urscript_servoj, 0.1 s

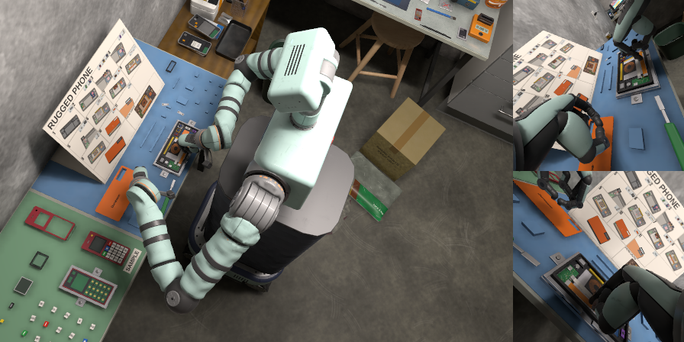R joints 42 16 -78 115 48 -129 136, 309 27 834, 0 0 -100, 100 1 0, 0, tips 17 37 67, 14 41 105, 5 37 63. L joints 14 55 -30 123 -145 67 158, 374 198 862, 0 0 -100, -64 77 0, 0, tips 14 -33 88, 17 -45 91, 6 -38 53. Torso joints 294. Base. Camera 80 625 2297, -1 -40 -92, -91 -38 17
servoj([0.7281, 0.2843, -1.3660, 2.0109, 0.8358, -2.2551, 2.3818]) # right
rq_move(255) # right
set_thumb([0.017, 0.037, 0.067]) # right
set_index([0.014, 0.041, 0.105]) # right
set_middle([0.005, 0.037, 0.063]) # right
servoj([0.2440, 0.9590, -0.5191, 2.1394, -2.5314, 1.1776, 2.7621]) # left
rq_move(255) # left
set_thumb([0.014, -0.033, 0.088]) # left
set_index([0.017, -0.045, 0.091]) # left
set_middle([0.006, -0.038, 0.053]) # left
set_torso([0.294])
set_base([0.000, 0.000, 0.0000])

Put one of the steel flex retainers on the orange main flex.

servoj([0.7283, 0.2835, -1.3659, 2.0097, 0.8362, -2.2550, 2.3812]) # right
set_thumb([0.018, 0.037, 0.068]) # right
servoj([0.2441, 0.9587, -0.5195, 2.1382, -2.5306, 1.1770, 2.7613]) # left
set_thumb([0.019, -0.055, 0.072]) # left
set_index([0.022, -0.025, 0.073]) # left
set_middle([0.006, -0.037, 0.056]) # left
set_base([0.000, 0.000, 0.0003])
